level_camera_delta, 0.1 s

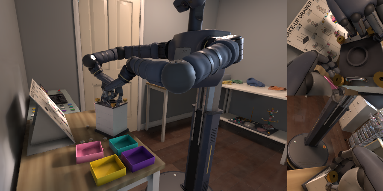R -188 247 886, 1 100 0, 100 -1 -9, 30, tips 15 24 124, 24 69 125, 7 70 126, -10 40 64, -21 39 59. L -142 247 744, 0 100 0, 100 0 -10, 29, tips 16 -25 124, 23 -69 125, 7 -69 125, -10 -41 64, -22 -40 57. Base. Camera 437, 1 26 97, 100 -3 0

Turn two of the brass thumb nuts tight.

R500500500500462500499t500500500i500500500m500500500r500500501l501500500 L500500500500462500501t499501500i500500500m500500500r500500501l500500501 B500500500
